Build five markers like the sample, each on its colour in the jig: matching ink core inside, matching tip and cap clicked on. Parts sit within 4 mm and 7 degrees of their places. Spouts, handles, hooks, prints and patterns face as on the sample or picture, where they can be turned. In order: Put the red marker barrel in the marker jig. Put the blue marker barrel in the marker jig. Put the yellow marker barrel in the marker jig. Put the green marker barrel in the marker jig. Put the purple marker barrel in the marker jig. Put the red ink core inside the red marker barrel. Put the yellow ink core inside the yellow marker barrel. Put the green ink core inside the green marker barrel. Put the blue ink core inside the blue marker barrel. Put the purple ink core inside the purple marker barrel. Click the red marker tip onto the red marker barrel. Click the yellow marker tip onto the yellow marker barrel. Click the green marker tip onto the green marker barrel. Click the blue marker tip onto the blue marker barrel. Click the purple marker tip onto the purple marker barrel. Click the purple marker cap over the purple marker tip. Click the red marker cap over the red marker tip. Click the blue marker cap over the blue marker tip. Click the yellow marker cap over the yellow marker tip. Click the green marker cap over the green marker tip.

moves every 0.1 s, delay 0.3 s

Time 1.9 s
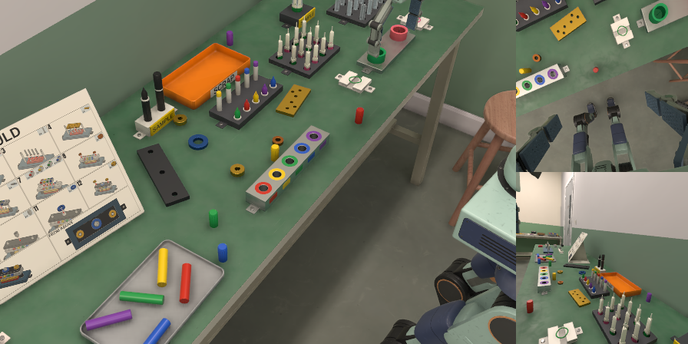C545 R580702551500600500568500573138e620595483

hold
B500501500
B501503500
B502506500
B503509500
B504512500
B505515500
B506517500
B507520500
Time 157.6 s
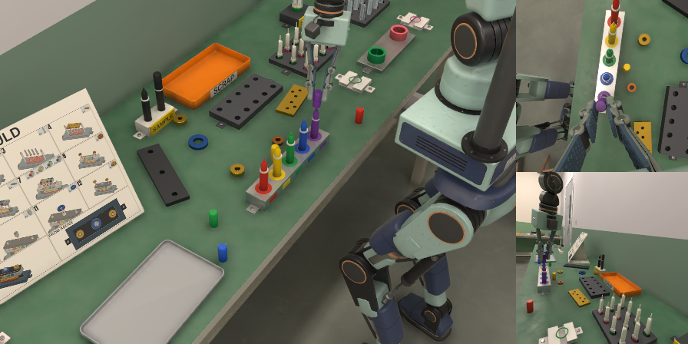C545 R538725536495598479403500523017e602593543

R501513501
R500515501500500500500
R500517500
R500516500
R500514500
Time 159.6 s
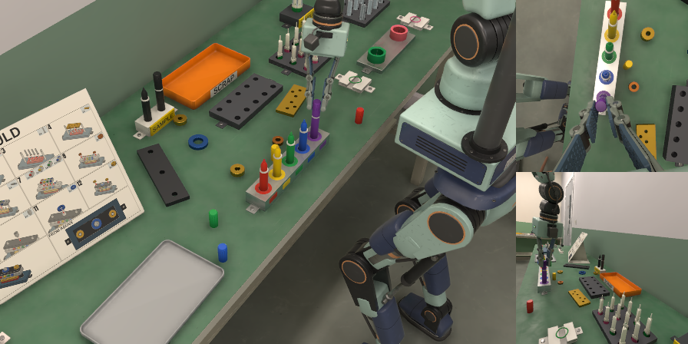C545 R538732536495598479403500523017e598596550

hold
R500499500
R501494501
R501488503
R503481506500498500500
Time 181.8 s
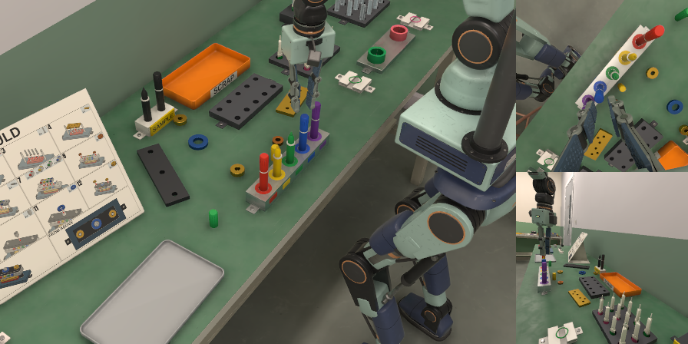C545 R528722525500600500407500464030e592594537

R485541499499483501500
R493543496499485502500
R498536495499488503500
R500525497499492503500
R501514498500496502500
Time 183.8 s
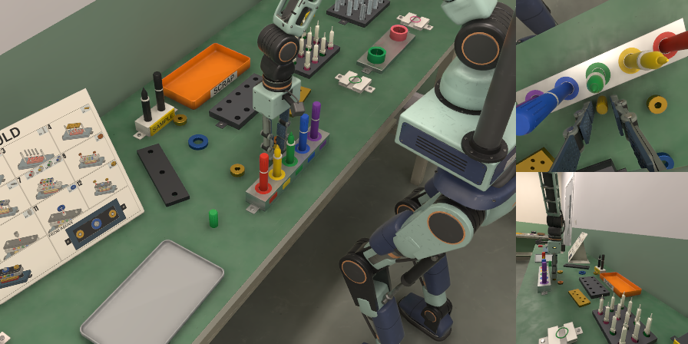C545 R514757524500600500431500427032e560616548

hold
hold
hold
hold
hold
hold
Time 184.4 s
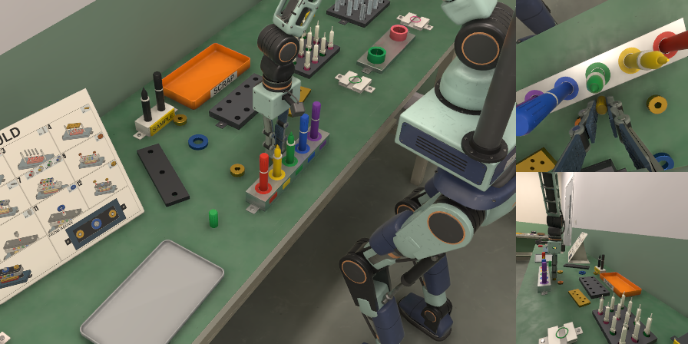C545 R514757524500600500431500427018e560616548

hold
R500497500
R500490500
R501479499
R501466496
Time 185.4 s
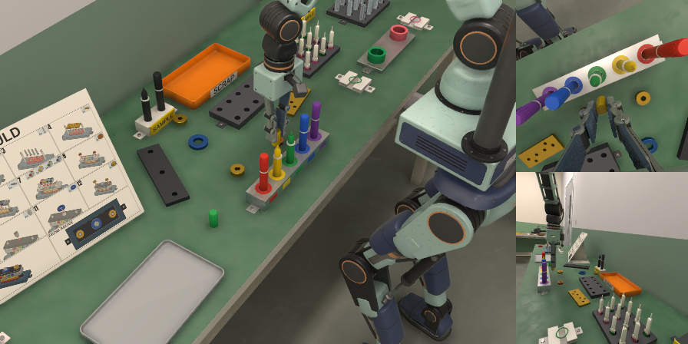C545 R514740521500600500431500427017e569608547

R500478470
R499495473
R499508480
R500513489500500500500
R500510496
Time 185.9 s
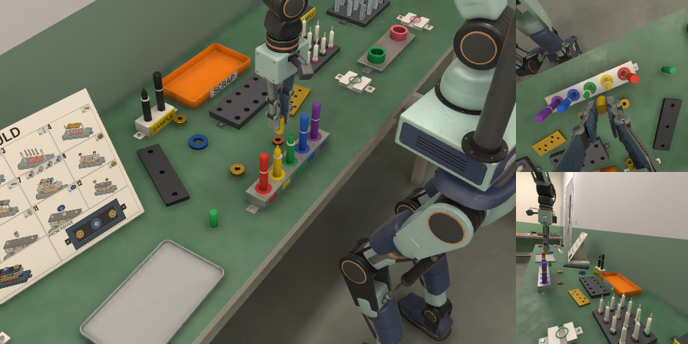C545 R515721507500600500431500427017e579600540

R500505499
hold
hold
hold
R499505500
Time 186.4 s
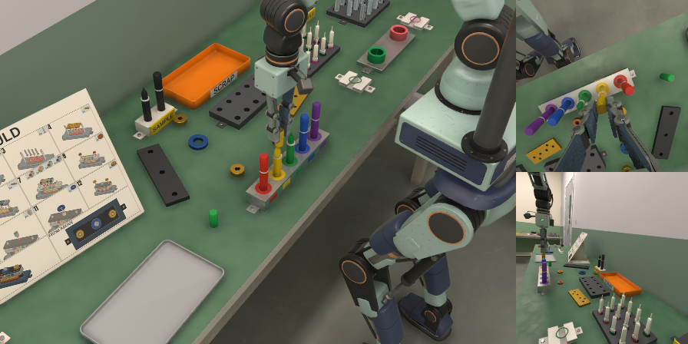C545 R515725503500600500431500427017e574602538

R498510501
R498513500
R500515500
R501517500
R500517500
R500515500
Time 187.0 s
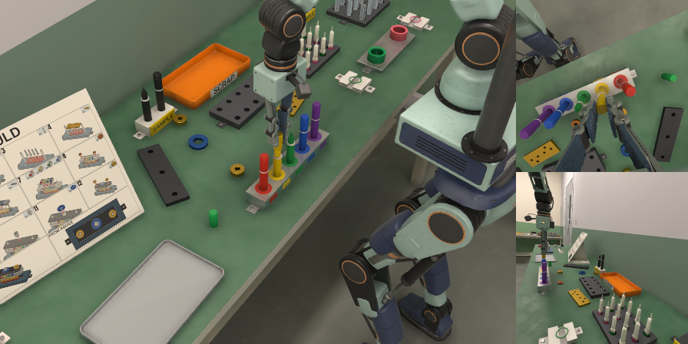C545 R514729503500600500431500427017e572604539

R501516500
R501517501
hold
R501508501
R501500501
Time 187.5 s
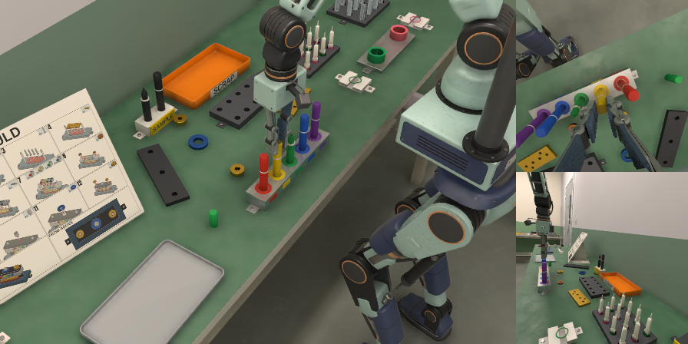C545 R514734503499600500431500427017e568606539

R501495500
R501491500
hold
R500497500
hold
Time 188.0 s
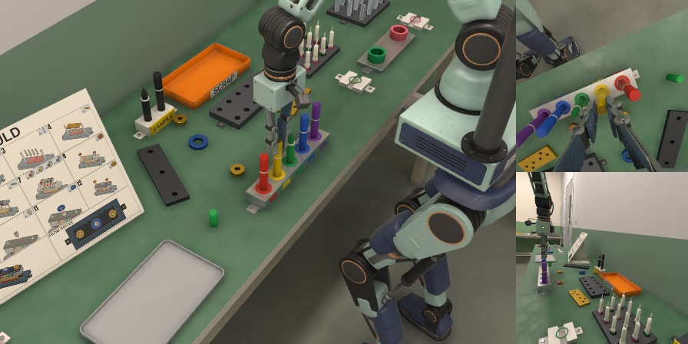C545 R514734503500600500431500427017e569606539

hold
R500502500
R500505500
R500506500
R500505500500500500514
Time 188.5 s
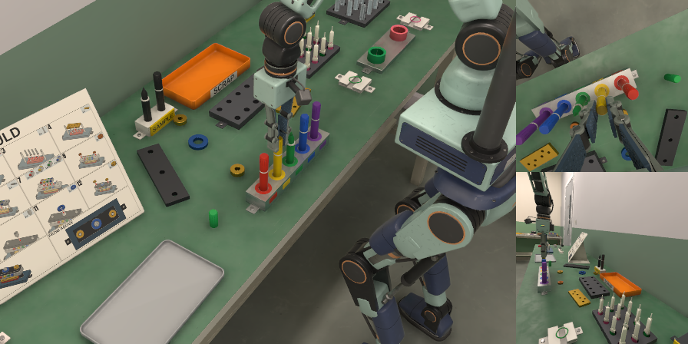C545 R514732503500600500431500427017e570605539

hold
hold
hold
hold
R500494500
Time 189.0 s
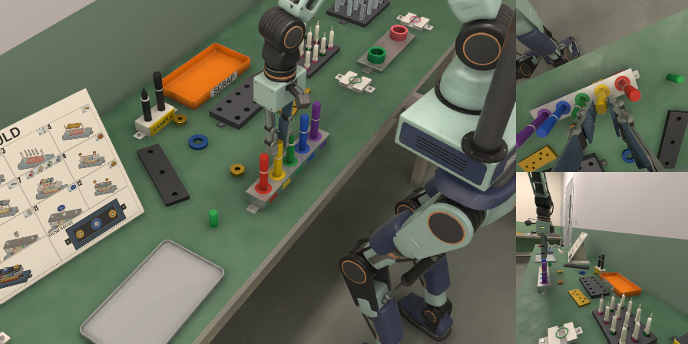C545 R514734503500600500431500427030e569606539

R500487500
R499477499
R497471498
R490474492
R483483485
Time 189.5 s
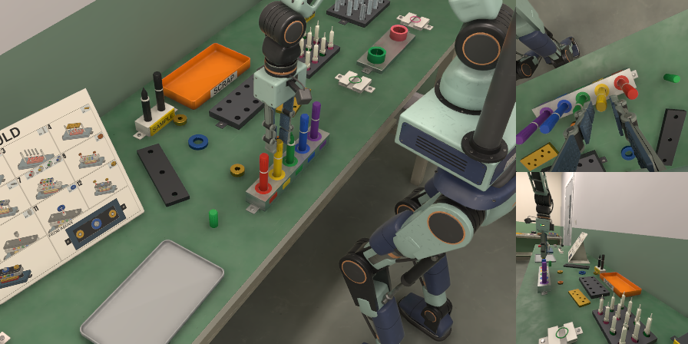C545 R514730503500600500431500427031e570605539

R472495476
R465504470
R461513467
R462519468
R465525470
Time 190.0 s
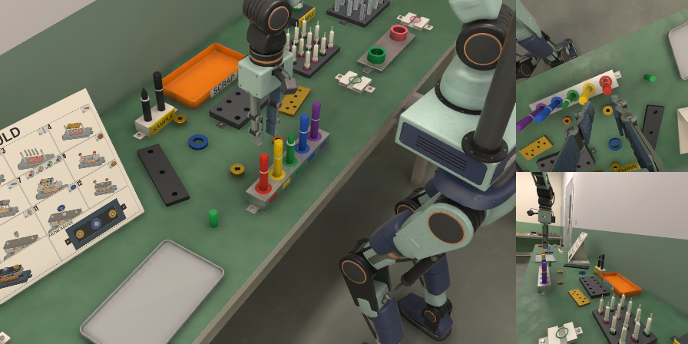C545 R505721495500600500431500427031e570605537

R468531472
R473537477
R477538481
R484532487
R491525493
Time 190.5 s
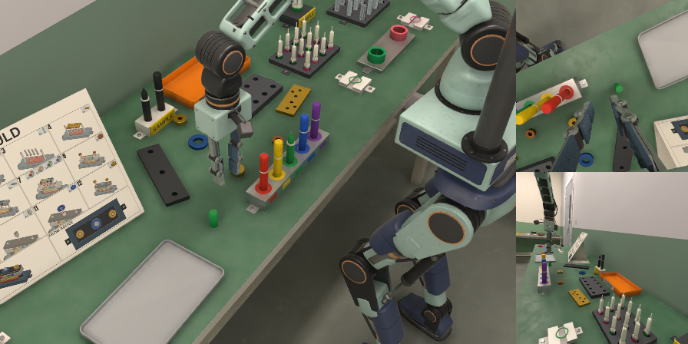C545 R486734478501600501431501427031e548622527

R496515497
R499508499
hold
hold
hold
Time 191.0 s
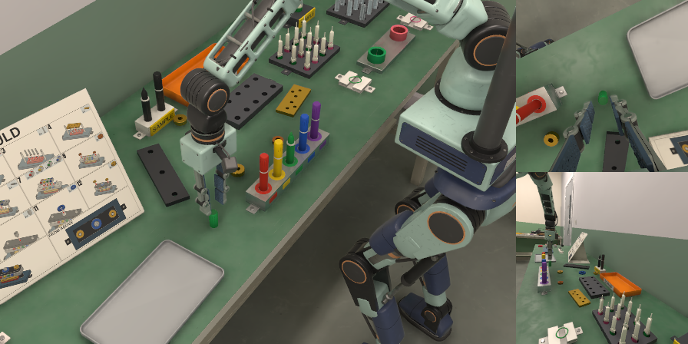C545 R480748473501600501431501427031e540635520

R499506501499500500500
R499513500
R499519500
R500519500
R500514500500500501500
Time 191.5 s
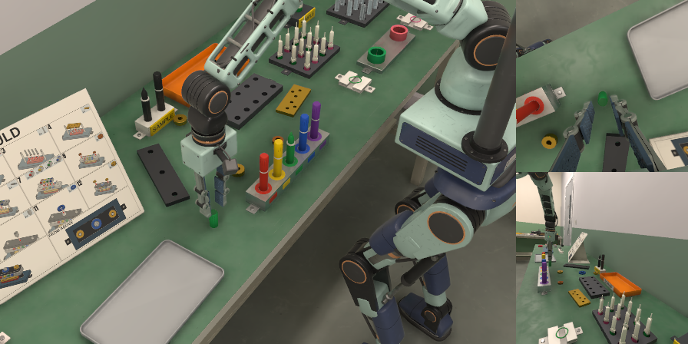C545 R480750473500600500432500427031e539636521

R500508500
hold
hold
R500500500500500500477
hold
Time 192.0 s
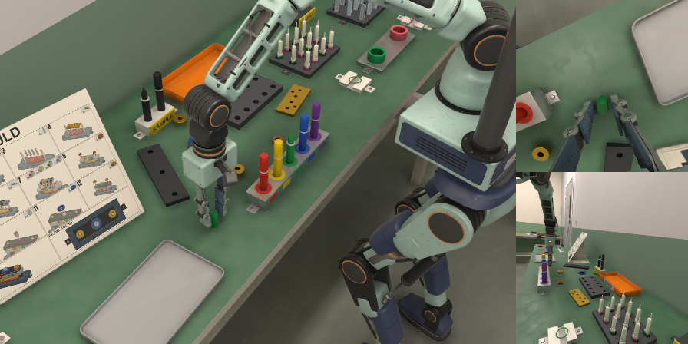C545 R480757473500600500431500427031e537640520

hold
hold
hold
hold
R500499500
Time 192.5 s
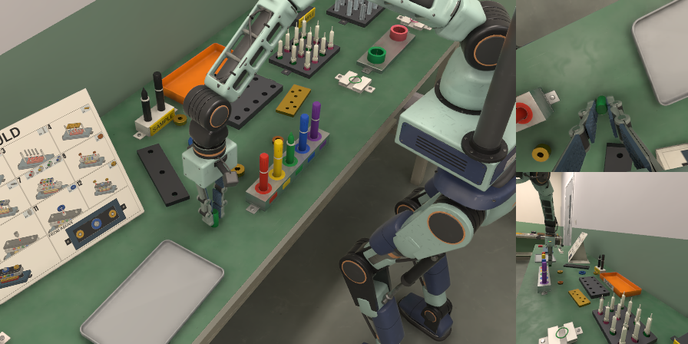C545 R480757473500600500431500427018e537640520

R500493500
R500485500
R503474503
R508466509
R515463519
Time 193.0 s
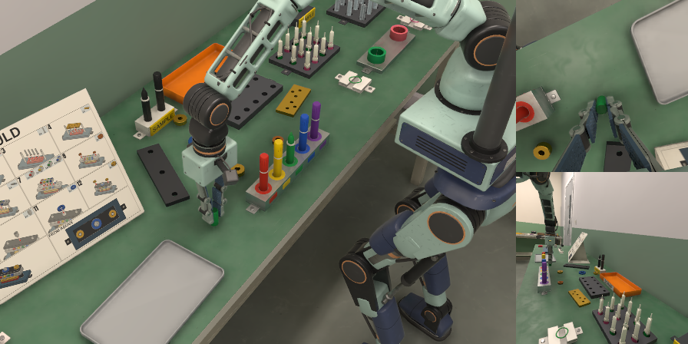C545 R480755473499600500431499427017e537639520

R522466529
R526471536
R527474540
R528475540
R529475540
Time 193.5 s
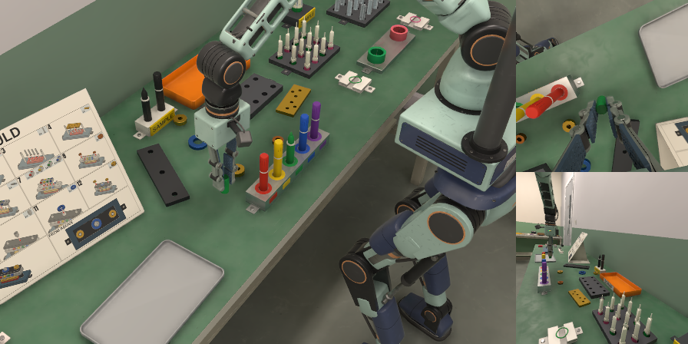C545 R487737483499600499431499427017e547625527

R533478536
R539483532
R544489528
R544495524
R535502517
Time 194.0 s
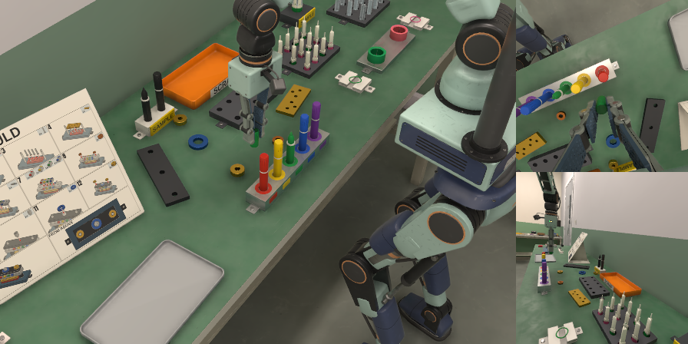C545 R504724504499600499431499427017e566608540

R524508510
R512509505
R504506502
R501503500
hold
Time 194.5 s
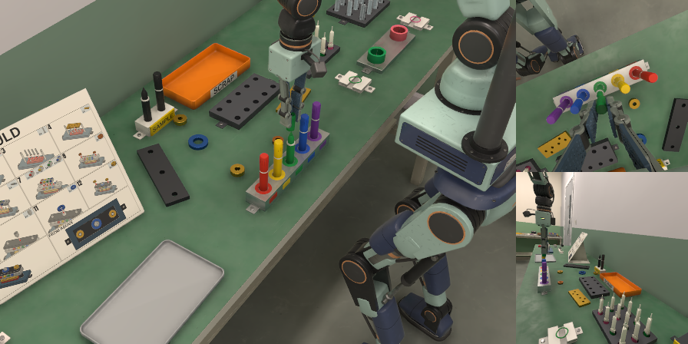C545 R522724514499600499431499427017e584598541

hold
hold
R499505500
R498510500
R499514500
R500516500
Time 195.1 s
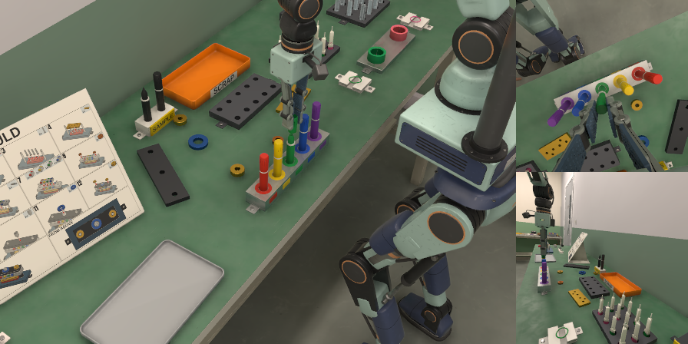C545 R522726514500600499431500427017e583598541

R500517501
R500516500
R500515500
R501515500
R501516500
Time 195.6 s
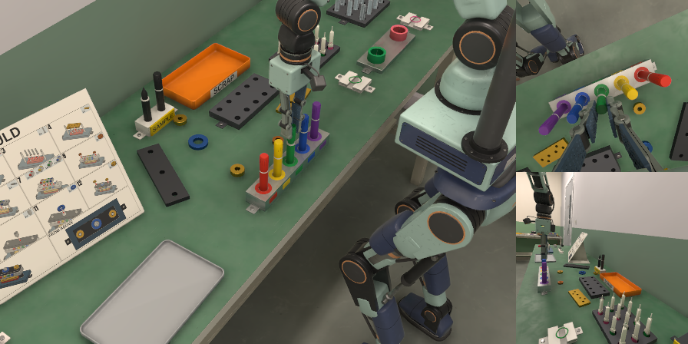C545 R522732514500600499431500427017e578602543

R501515500
R501506500
R501498500
R501493500
R501490500
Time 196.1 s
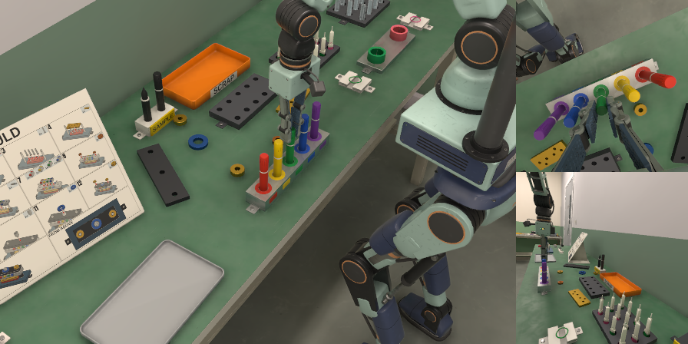C545 R522735514499600500431499427018e576603543

R500493500
hold
hold
hold
R500503500
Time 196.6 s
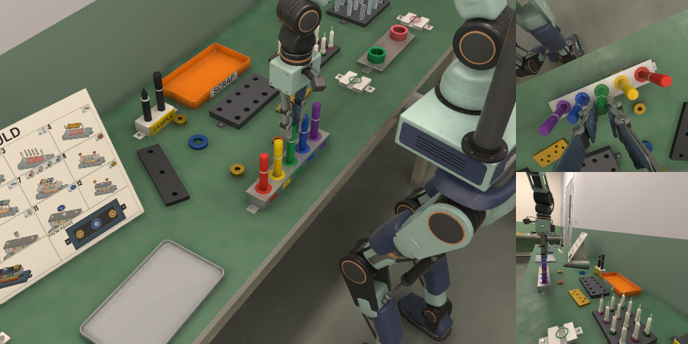C545 R522732514500600500431499427017e578601543

R500505500
R500506500
R500506500500499500514
hold
R500501500
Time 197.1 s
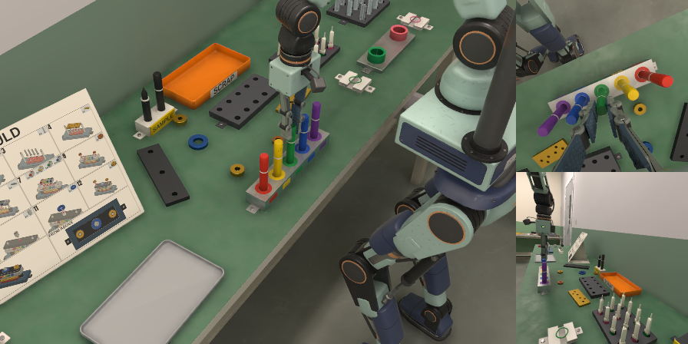C545 R522733514500600499431500427017e577602543

hold
R500499500
R500493500
R500485500
R500472500
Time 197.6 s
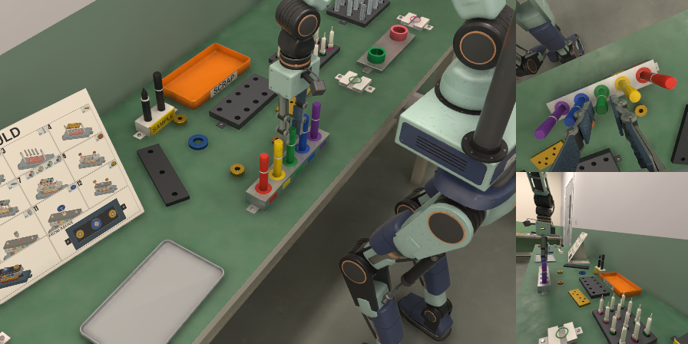C545 R522735514500600499432500427032e576602543

R500463500
R500465500
R500472500500500500528
R500483500
R500491500
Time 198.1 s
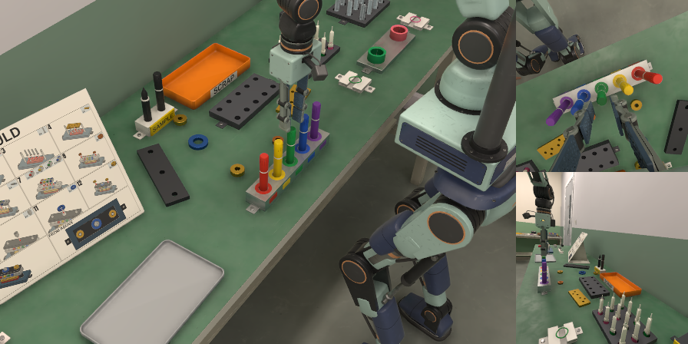C545 R522724514500600500432499427032e584598541

hold
hold
hold
hold
hold
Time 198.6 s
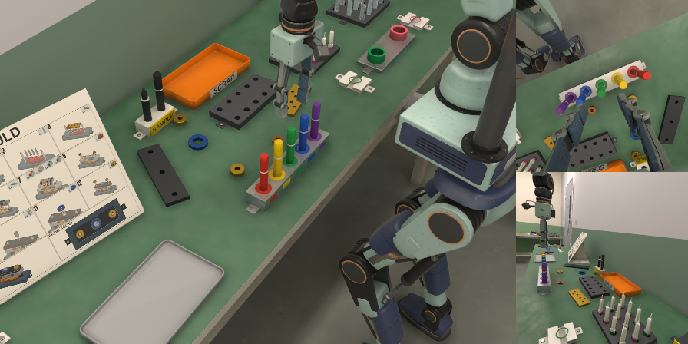C545 R522715514499600500432499427060e590595539

hold
hold
hold
hold
hold
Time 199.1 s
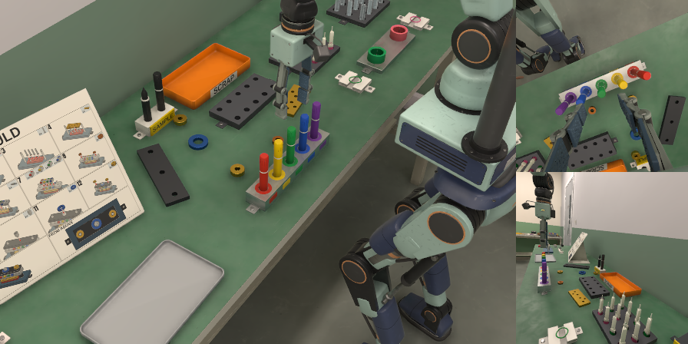C545 R522715514500600500432499427060e590595539

hold
hold
hold
hold
hold
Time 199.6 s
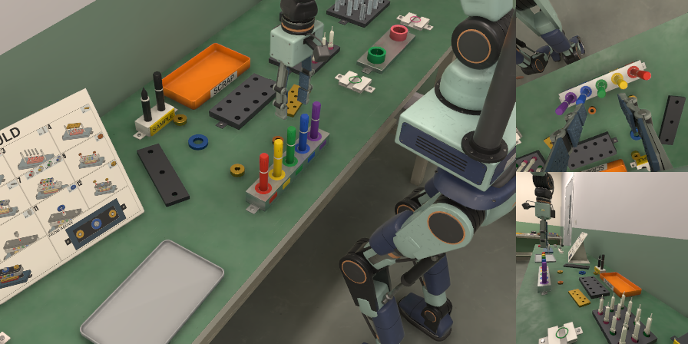C545 R522715514500600500432499427060e590595539

done
